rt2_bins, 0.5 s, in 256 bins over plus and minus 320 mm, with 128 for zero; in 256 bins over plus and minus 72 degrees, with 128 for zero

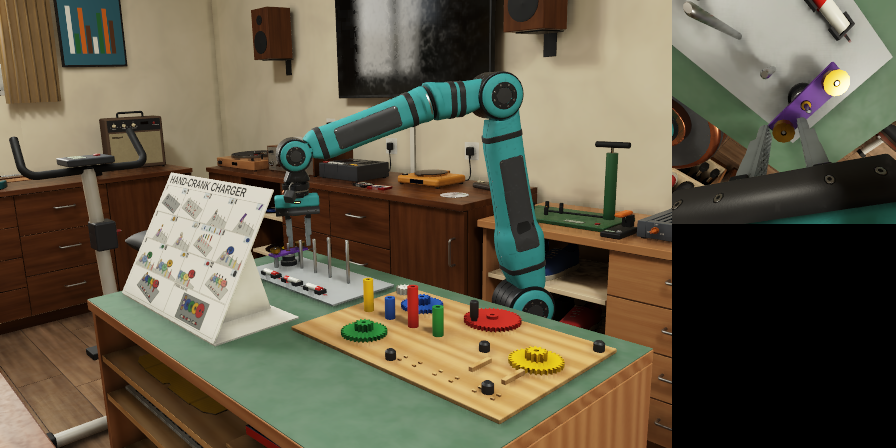R 628 -271 61, -1 1 -100, 86 -51 -1, 33. Camera 1467 1043 446, -58 -79 -22, -80 60 -4

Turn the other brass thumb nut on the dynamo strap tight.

0 128 128 128 128 127 231 178
